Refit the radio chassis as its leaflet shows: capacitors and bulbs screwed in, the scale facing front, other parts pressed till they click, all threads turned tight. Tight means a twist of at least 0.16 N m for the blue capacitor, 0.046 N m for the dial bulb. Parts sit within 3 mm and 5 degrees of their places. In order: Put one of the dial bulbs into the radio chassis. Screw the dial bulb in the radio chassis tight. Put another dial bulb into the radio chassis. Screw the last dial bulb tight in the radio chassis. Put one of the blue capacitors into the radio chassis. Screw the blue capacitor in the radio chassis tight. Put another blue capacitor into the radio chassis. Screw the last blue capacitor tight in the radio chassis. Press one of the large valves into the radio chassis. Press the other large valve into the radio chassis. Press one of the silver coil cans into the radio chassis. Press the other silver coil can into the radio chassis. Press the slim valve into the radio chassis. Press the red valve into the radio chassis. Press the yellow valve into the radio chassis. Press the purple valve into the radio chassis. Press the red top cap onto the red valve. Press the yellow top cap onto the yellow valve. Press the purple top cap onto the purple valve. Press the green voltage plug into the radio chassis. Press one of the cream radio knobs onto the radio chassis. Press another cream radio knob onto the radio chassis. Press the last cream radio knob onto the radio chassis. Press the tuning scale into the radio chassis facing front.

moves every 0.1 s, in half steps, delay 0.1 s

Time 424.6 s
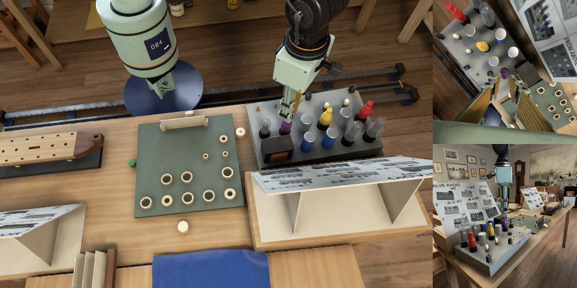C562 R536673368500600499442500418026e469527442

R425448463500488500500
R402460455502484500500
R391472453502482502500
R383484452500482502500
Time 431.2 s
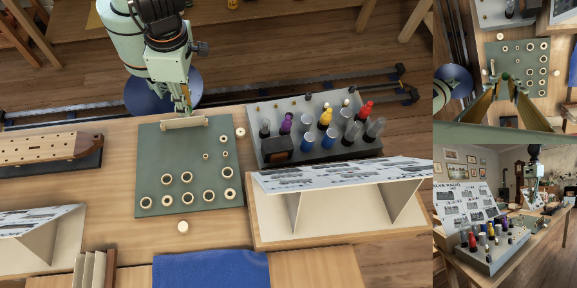C562 R466667371498600498487498401020e429504453

R631498524503512495500
R631506522503512495500
R630512518501512494500
R630520518501512494500
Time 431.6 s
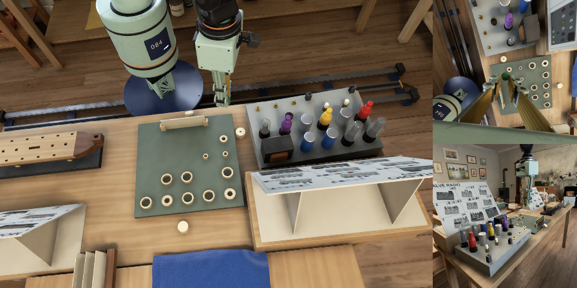C562 R493666376498600500478499403020e443508453

R629528520501510494500
R621538521499510496500
R611546521499508496500
R594552517499506494500
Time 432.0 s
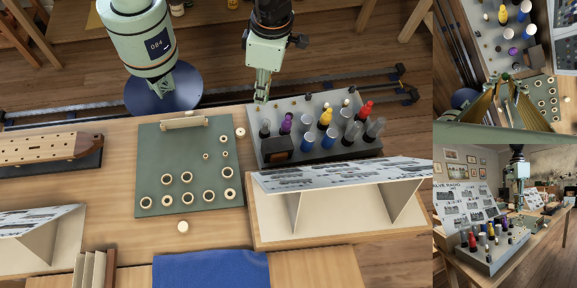C562 R520671381498600500469500405020e459516451

R573554515499506494500
R551554512
R535552507499502496500
R521550505
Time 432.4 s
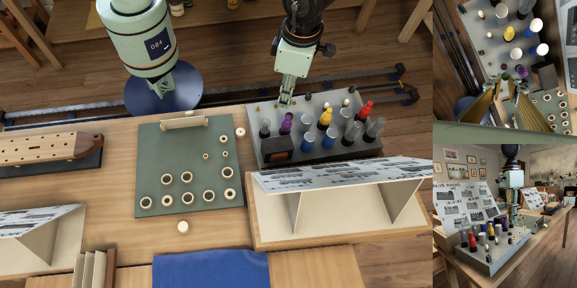C562 R537682384498600500465499406020e472524449

R511544502
R504536501
R500524500
R500510500
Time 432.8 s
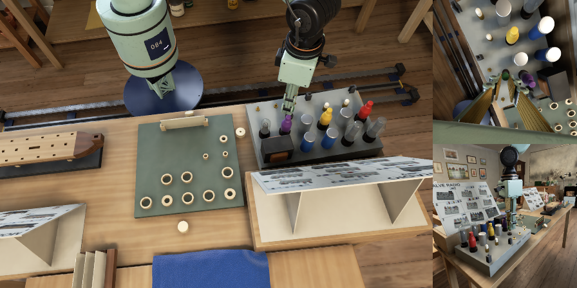C562 R540692384499600500465500406020e476529446

hold
hold
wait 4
R500502500
R500508498
